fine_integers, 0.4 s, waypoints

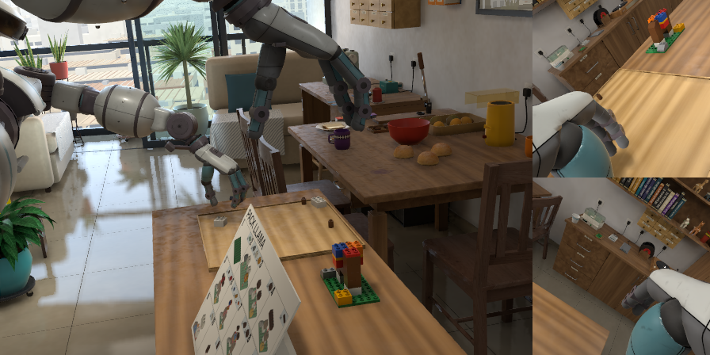R 602 -348 500, 0 0 -100, 100 0 0, 119, tips 21 -14 152, 30 130 154, 6 130 155. L 571 517 96, 0 -1 -100, -87 48 -1, 45, tips 21 -25 153, 33 -91 155, 9 -91 154. Base. Camera 391 -1149 684, 17 94 -30, 98 -21 -7
60201,-34784,50032,-22194,-22204,7,11900,2129,-1356,15192,2995,12957,15361,574,13026,15452,57149,51703,9553,-15944,27063,-121,4546,2137,-2544,15287,3344,-9118,15450,881,-9141,15450,0,0,0

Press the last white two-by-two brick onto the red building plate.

60226,-34788,50022,-22202,-22209,32,11900,2124,-1353,15192,2996,12954,15362,572,13023,15453,55704,54952,6861,-15699,27251,-8,4573,2152,-2525,15287,3340,-9091,15459,880,-9115,15418,2,-6,-2
